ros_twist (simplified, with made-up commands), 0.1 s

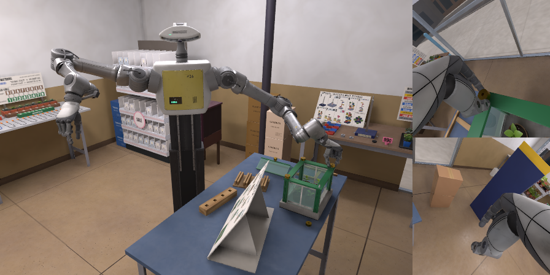R 521 -453 440, 0 0 -100, 98 -21 0, 21, tips 14 24 134, 17 77 136, 7 47 80, -11 43 71. L 404 741 185, 1 4 -100, 5 -100 -4, 8, tips 16 -34 134, 16 -69 136, 7 -48 68, -11 -47 60. Base. Camera 1614 0 851, -93 7 -37, 9 100 -2

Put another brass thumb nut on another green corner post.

right_twist: {linear: {x: 0.000, y: 0.000, z: 0.000}, angular: {x: 0.00, y: 0.00, z: 0.00}}
right_gripper: {position: 0.021}
right_thumb: {thumb_x: 0.000, thumb_y: 0.000, thumb_z: 0.000}
right_index: {index_x: 0.000, index_y: 0.000, index_z: 0.000}
right_middle: {middle_x: 0.000, middle_y: 0.000, middle_z: 0.000}
right_ring: {ring_x: 0.000, ring_y: 0.000, ring_z: 0.000}
left_twist: {linear: {x: -0.006, y: -0.005, z: -0.002}, angular: {x: 0.00, y: 0.01, z: -1.04}}
left_gripper: {position: 0.000}
left_thumb: {thumb_x: 0.000, thumb_y: 0.000, thumb_z: 0.000}
left_index: {index_x: 0.000, index_y: 0.010, index_z: 0.000}
left_middle: {middle_x: 0.000, middle_y: 0.000, middle_z: 0.000}
left_ring: {ring_x: 0.000, ring_y: 0.000, ring_z: 0.000}
cmd_vel: {linear: {x: 0.000, y: 0.000}, angular: {z: 0.00}}
